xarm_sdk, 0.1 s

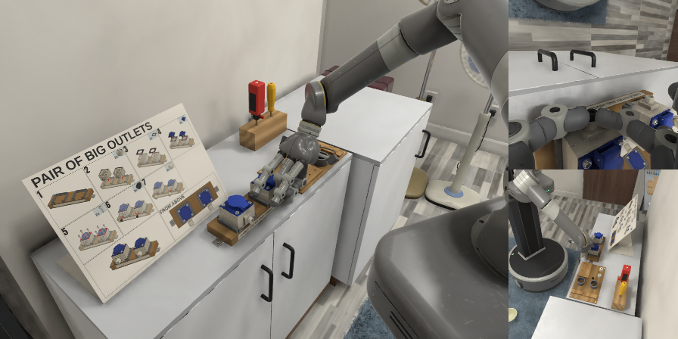R 583 77 54, -30 49 -82, -40 71 58, 6, tips 0 -16 159, 30 97 175, 0 12 161, -30 96 175. Base. Camera -88 411 674, 76 -29 -58, -36 -93 -1
arm.set_servo_cartesian([582.7, 76.6, 54.2, 144.8, -1.0, -149.9])
arm.set_gripper_position(31)
arm.move_thumb(0.0, -16.4, 158.6)
arm.move_index(30.3, 97.2, 175.5)
arm.move_middle(0.0, 12.4, 160.9)
arm.move_ring(-30.3, 95.8, 175.1)
base.move(0.0, 0.0, 0.0)

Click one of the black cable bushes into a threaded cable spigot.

arm.set_servo_cartesian([584.3, 77.5, 53.1, 144.9, -0.4, -149.2])
arm.set_gripper_position(0)
arm.move_thumb(0.0, 3.5, 144.5)
arm.move_index(30.3, 95.2, 176.5)
arm.move_middle(0.0, -18.6, 136.8)
arm.move_ring(-30.3, 94.4, 175.9)
base.move(0.5, 0.0, 0.1)
